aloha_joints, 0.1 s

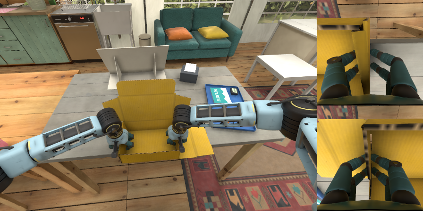R joints 81 36 -108 103 -114 67 165, 466 -122 802, 18 -1 -98, 1 100 -1, 0, tips 19 -7 131, 19 7 130, -19 8 131, -19 -6 131. L joints 57 38 -78 102 -124 83 152, 464 126 803, 14 0 -99, 3 100 0, 15, tips 19 7 127, 19 -24 129, -19 -23 129, -19 8 128. Torso joints 689. Base. Head -6 46. Camera 134 -8 1390, 69 -7 -72, -10 -99 0
[0.994, 0.664, -1.365, 1.786, -2.170, 1.442, 2.646, 0.14, 0.019, 0.007, 0.127, 0.019, -0.024, 0.129, -0.019, -0.023, 0.129, -0.019, 0.008, 0.128, 1.415, 0.635, -1.877, 1.799, -1.983, 1.167, 2.873, 0.00, 0.019, -0.007, 0.131, 0.019, 0.007, 0.130, -0.019, 0.008, 0.131, -0.019, -0.006, 0.131, 0.689, 0.000, 0.000, 0.000, -0.101, 0.800]

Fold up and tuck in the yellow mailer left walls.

[0.991, 0.706, -1.373, 1.881, -2.252, 1.428, 2.706, 0.22, 0.019, 0.017, 0.131, 0.019, -0.028, 0.131, -0.019, -0.021, 0.131, -0.019, 0.018, 0.132, 1.414, 0.635, -1.878, 1.799, -1.984, 1.166, 2.874, 0.00, 0.019, 0.001, 0.127, 0.020, -0.006, 0.124, -0.019, 0.000, 0.128, -0.018, 0.003, 0.127, 0.689, 0.000, 0.000, 0.000, -0.100, 0.800]
